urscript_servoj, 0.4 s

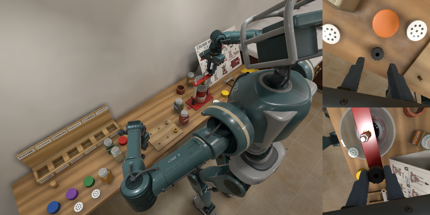R joints 87 49 -80 115 -88 98 -24, 407 -188 215, 0 0 -100, 100 0 0, 27. L joints 86 88 -109 119 -102 71 49, 325 404 69, 0 1 -100, 27 -96 -1, 41. Torso joints 412. Base. Camera -94 574 905, 52 -39 -76, -64 -77 -4
servoj([1.5239, 0.8606, -1.3959, 2.0125, -1.5417, 1.7079, -0.4236]) # right
rq_move(193) # right
servoj([1.5089, 1.5410, -1.8975, 2.0778, -1.7717, 1.2406, 0.8476]) # left
rq_move(160) # left
set_torso([0.412])
set_base([0.000, 0.000, 0.0000])

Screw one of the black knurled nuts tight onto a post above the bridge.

servoj([1.5156, 0.8621, -1.4007, 2.0149, -1.5508, 1.6993, -0.4240]) # right
rq_move(215) # right
